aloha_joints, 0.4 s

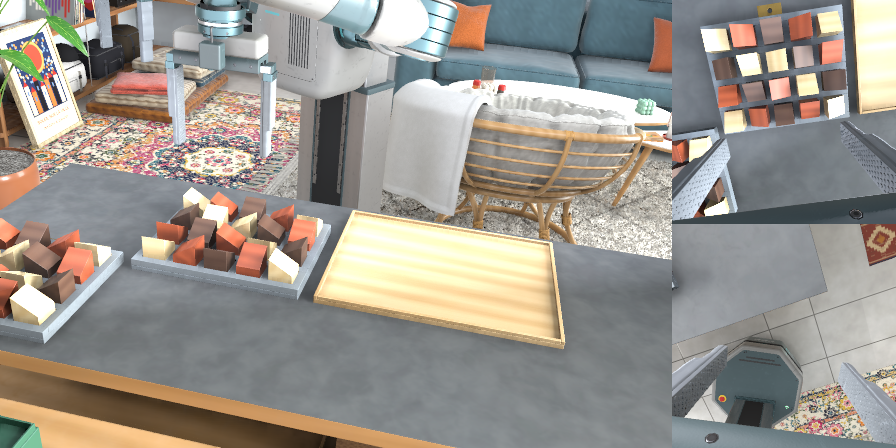R joints 108 29 -81 109 -69 101 -96, 514 -93 257, 0 0 -100, 0 -100 0, 128. L joints 106 46 -88 78 98 -105 -120, 673 376 233, 0 0 -100, -46 89 0, 128. Torso joints 621. Base. Camera 1329 1114 620, -70 -54 -47, -64 77 7
[1.847, 0.805, -1.544, 1.366, 1.710, -1.827, -2.088, 1.00, 1.877, 0.499, -1.406, 1.899, -1.211, 1.770, -1.682, 1.00, 0.621, 0.000, 0.000, 0.000]

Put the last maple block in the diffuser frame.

done
